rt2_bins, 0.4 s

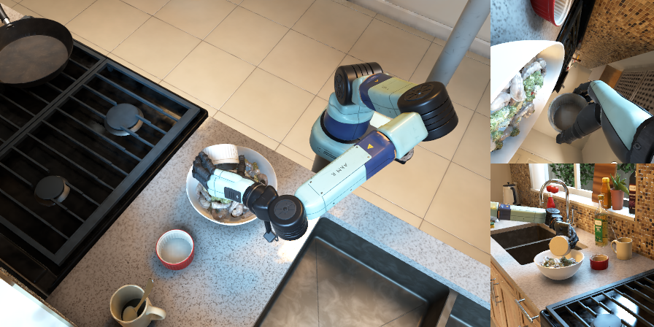R 167 498 158, 66 -71 -27, 73 68 0, 82, tips 15 -5 125, 21 93 125, 4 92 126, -12 87 122, -27 86 110. Camera -173 944 1045, 28 -45 -85, -84 -55 2

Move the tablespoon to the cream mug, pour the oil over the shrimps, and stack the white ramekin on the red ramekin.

0 128 128 128 128 128 128 78 128 128 128 128 128 128 128 128 128 128 128 128 128 128 128
